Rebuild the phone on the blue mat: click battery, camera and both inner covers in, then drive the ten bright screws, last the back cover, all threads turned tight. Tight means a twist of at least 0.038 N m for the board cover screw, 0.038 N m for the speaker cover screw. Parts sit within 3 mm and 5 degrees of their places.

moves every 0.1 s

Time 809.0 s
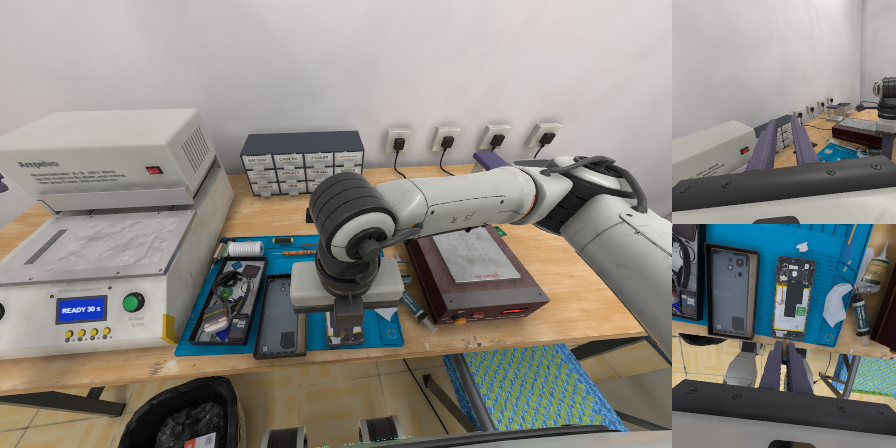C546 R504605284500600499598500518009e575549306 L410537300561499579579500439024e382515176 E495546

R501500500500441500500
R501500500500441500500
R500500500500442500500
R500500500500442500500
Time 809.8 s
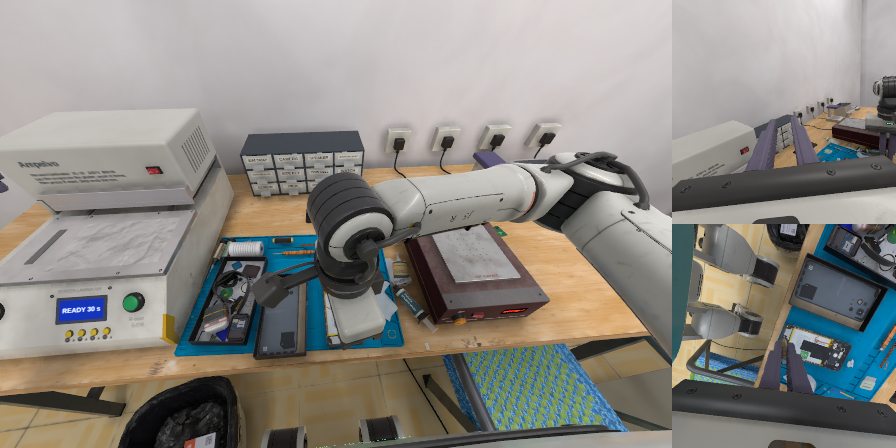C546 R504605285501600500471500596009e575547306 L410537300561499579579500439024e382515176 E495546

R500500500500442500500
R499500500500441500500
R499500500500441500500
R500500500500442500500
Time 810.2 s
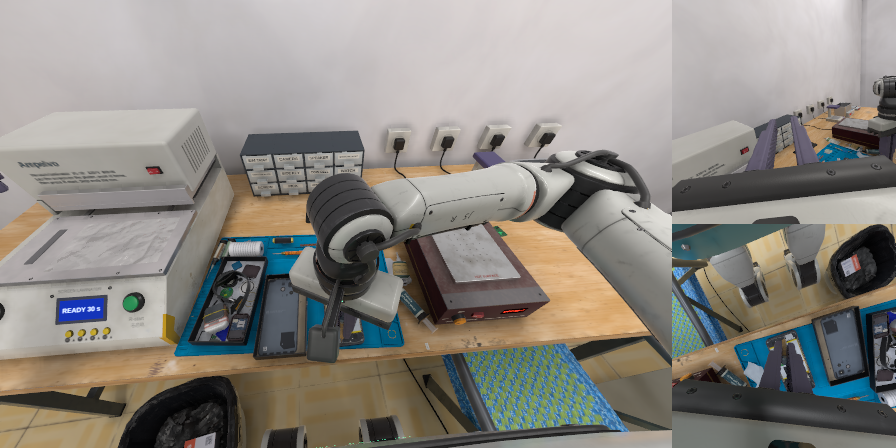C546 R504605285500600501404500527009e575547306 L410537300561499579579500439024e382515176 E495546

R500500500500442500500
R500500500500442499500
R500500500500442499500
R499500500500441500500
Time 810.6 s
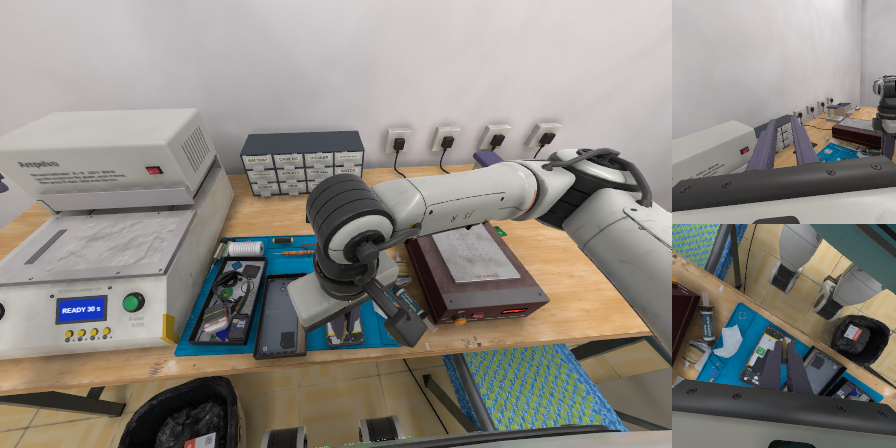C546 R504605285500600501412501452009e575546306 L410537300561499579579500439024e382515176 E495546

R499500500500441500500
R500500500500446500500
R501502499500467500500
R501504499500492500500
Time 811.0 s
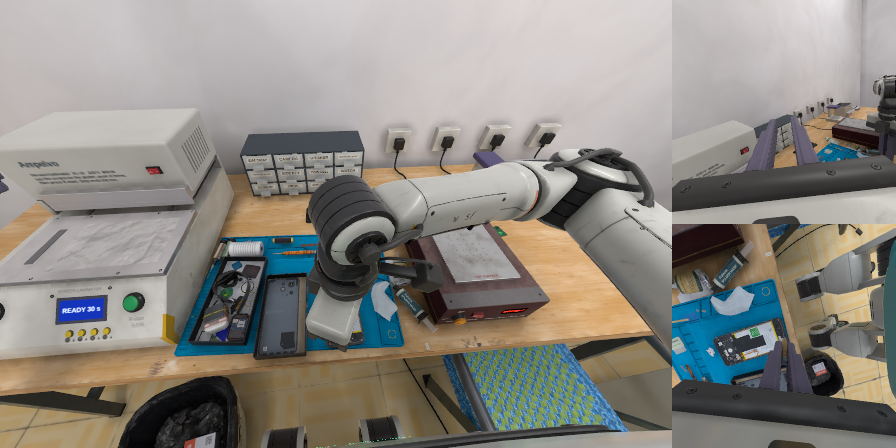C546 R504606284500600501467500406009e575546306 L410537300561499579579500439024e382515176 E495546

R501503500500523500500
R501502500500547500500
R501502500500557500500
R500502500500559500500
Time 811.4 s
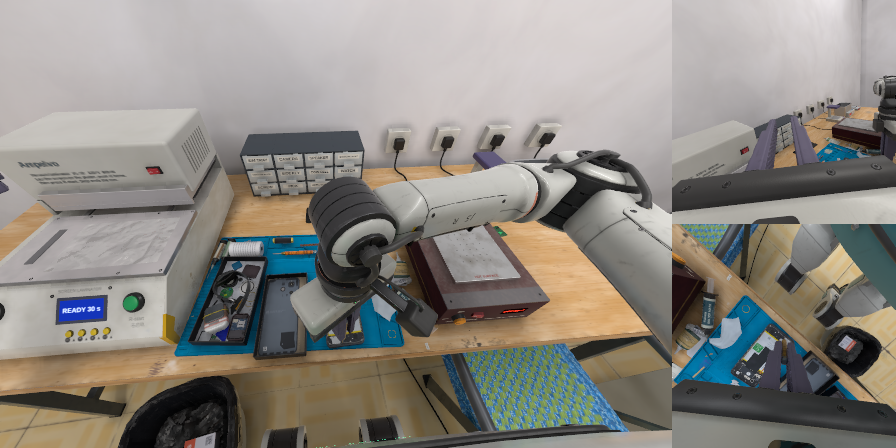C546 R504606285500600501415501447009e575547306 L410537300561499579579500439024e382515176 E495546

R500502501500560500500
R501502501500560500500
R501502500500560500500
R501502500500560500500
